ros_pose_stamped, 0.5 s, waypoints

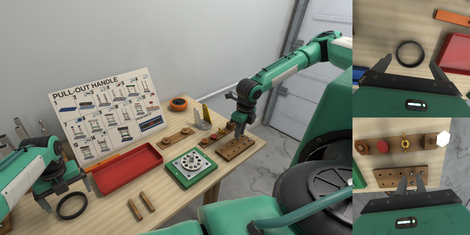R 433 -207 55, 1 0 -100, 6 -100 0, 24. L 595 445 47, 0 -1 -100, -4 -100 1, 106. Base. Camera 103 403 598, 64 -51 -58, -64 -77 -2
right_pose: {position: {x: 0.4333, y: -0.2065, z: 0.0551}, orientation: {x: 1.000, y: 0.031, z: 0.003, w: 0.000}}
right_gripper: {position: 0.0240}
left_pose: {position: {x: 0.5950, y: 0.4451, z: 0.0475}, orientation: {x: 1.000, y: -0.021, z: 0.001, w: 0.005}}
left_gripper: {position: 0.1058}
base: {forward: 0.0000, left: 0.0000, turn_left: 0.000}

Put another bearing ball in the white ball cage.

right_pose: {position: {x: 0.4354, y: -0.2072, z: 0.0288}, orientation: {x: 1.000, y: 0.031, z: 0.002, w: 0.004}}
left_pose: {position: {x: 0.5951, y: 0.4452, z: 0.0473}, orientation: {x: 1.000, y: -0.021, z: 0.001, w: 0.005}}
